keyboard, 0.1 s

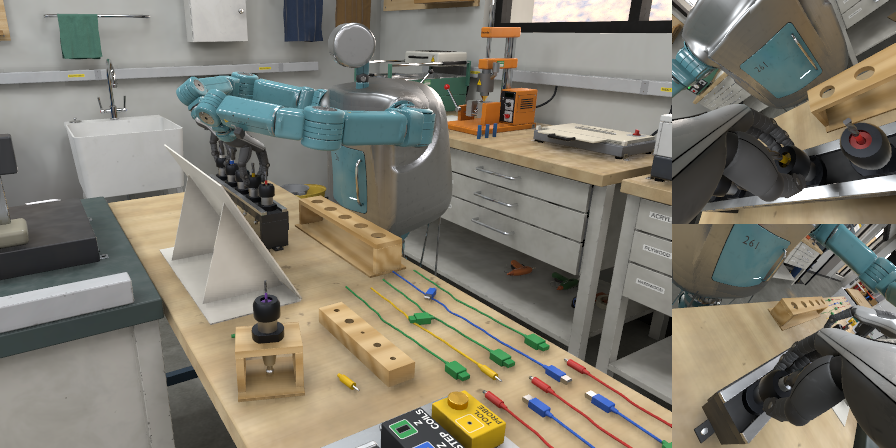R -346 369 1611, -1 100 0, 77 1 -63, 33, tips 15 24 124, 25 71 125, 7 72 125. L -220 370 1387, 0 100 0, -59 0 -81, 33, tips 15 -23 124, 24 -71 126, 7 -71 125. Base. Camera 521, 0 34 94, 100 0 0

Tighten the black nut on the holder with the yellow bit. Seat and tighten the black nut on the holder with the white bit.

R> e11 x15 L> x15
